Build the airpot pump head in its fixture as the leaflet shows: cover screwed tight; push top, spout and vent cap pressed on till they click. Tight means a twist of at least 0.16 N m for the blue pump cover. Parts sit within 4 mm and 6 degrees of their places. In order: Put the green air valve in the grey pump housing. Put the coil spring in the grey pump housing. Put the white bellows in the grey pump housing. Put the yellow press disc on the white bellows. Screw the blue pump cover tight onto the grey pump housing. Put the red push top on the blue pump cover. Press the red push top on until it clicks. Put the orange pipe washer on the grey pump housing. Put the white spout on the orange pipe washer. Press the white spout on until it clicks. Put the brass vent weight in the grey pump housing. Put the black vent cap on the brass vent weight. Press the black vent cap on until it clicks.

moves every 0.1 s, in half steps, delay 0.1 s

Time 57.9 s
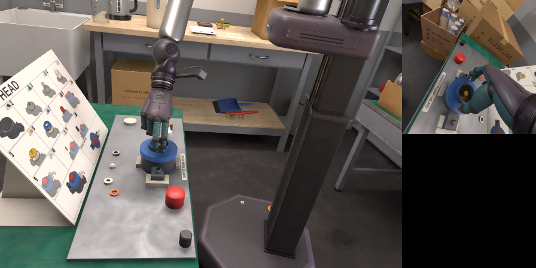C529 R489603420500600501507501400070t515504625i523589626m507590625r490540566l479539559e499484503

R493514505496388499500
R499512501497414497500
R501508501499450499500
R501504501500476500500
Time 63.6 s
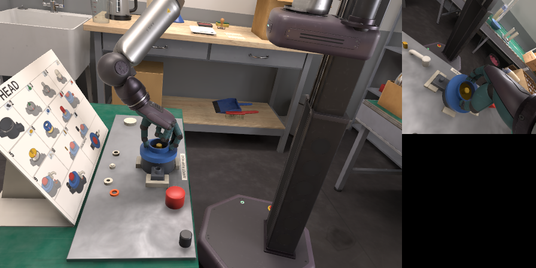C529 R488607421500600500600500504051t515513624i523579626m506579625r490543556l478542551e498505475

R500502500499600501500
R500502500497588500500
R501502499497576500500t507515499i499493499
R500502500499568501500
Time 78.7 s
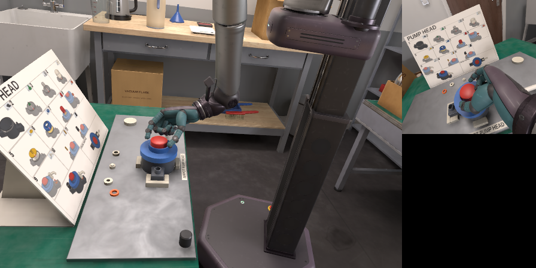C529 R487603421463557426410499544037t515511624i514582625m506544572r490541563l478540557e520495423

R501468501503498500500t500501500
R496472499518488498500r500499501e518458484
R491480495537476495500r500499501e530446473
R485486492549468493500e538434467
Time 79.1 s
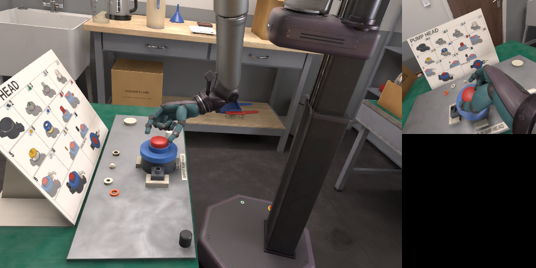C529 R487599421465558427409498542037t515511624i514582625m506543574r490541565l479539559e521490423

R481488491555464493500e544436467
R480492492558464493500e544440470
R480492490559462494500e544442472
R480492490559462494500e547448472
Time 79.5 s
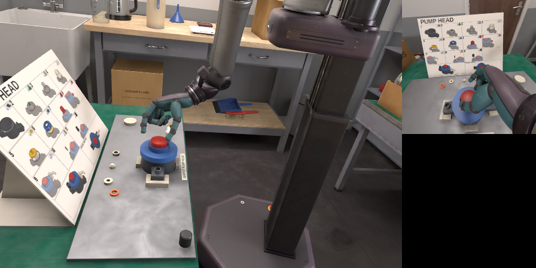C529 R485598420480579442403492523036t515511624i514582625m506543574r490540566l479539560e527480417

R483492490558462493500e550456472
R481494491558464493500e548464474
R481494488558464493500e547470475
R481496488558464493500e547478475
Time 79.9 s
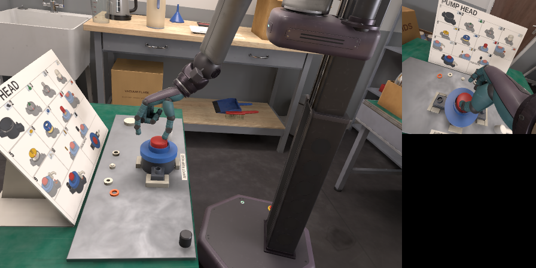C529 R482598420493594467400492498036t515511624i514582625m506543574r490540566l479539560e535472413

R484496488555464496500e543486477
R490500493541474497500e533494481
R494504497
R500510500
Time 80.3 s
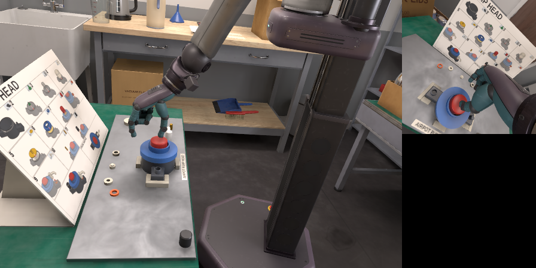C529 R479598419499600497403498477036t515511624i514582625m506543574r490540566l479539560e541469410

R501514501
R501516501
R501520501
R503526503i501500500
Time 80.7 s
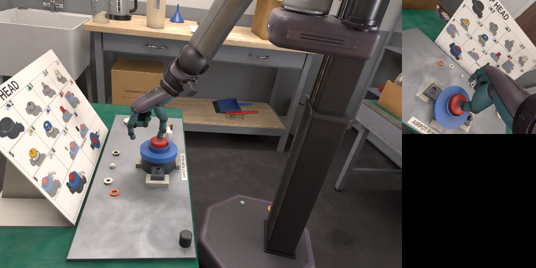C529 R479600418500600500403500475037t515511624i514582625m506543574r490540566l479539560e542471409

R503530503
Rt501502501
hold
R507514504
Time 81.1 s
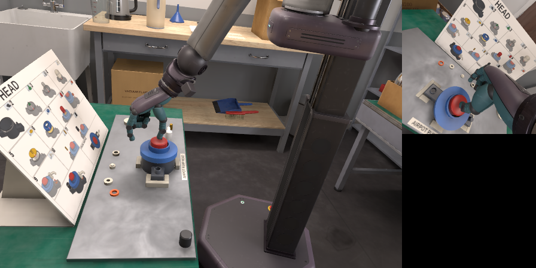C529 R478600418501600500403501475038t514509623i515582625m506543574r490540566l479539560e540471410

R507502504t502504501
R507492504t502504501
R507484504t502503501
R520484508
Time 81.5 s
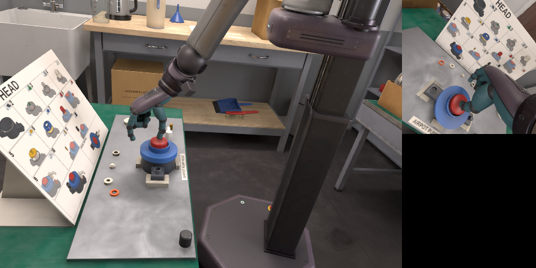C529 R479600418502600501403502475036t514512624i515582625m506543574r490540566l479539560e540470410

R536486511t500499500
R547494513
R550502513
R537514510e526520480
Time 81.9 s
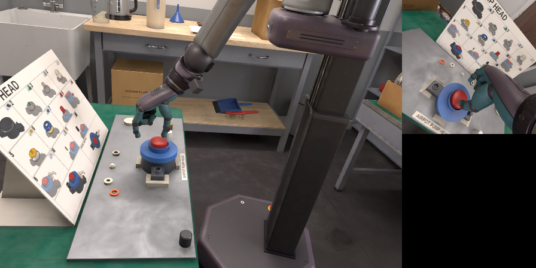C529 R483598420500600500403500475035t516512625i515582625m506543574r490540566l479539560e544469408

R523524507e513530485
R509526502e504530490
R503524503e501526493
hold
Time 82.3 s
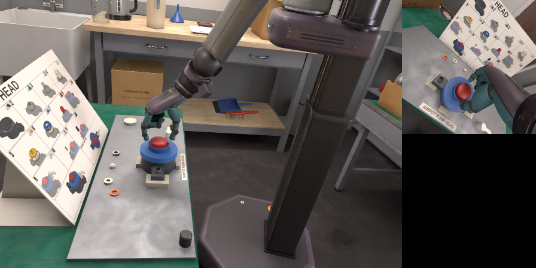C529 R488601421500600500403500476036t516512625i515582625m506543574r490540566l479539560e547472406

hold
hold
hold
Rt500504500i500495500
hold
